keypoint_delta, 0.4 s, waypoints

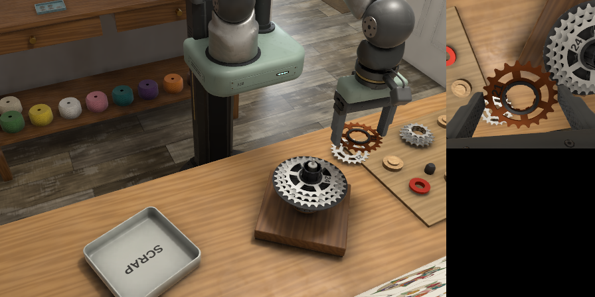R 256 543 656, 0 100 0, -96 0 -27, 86. Base. Camera 711, 0 66 75, 100 0 0

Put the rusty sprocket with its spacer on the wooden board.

R608568570488501503511501497
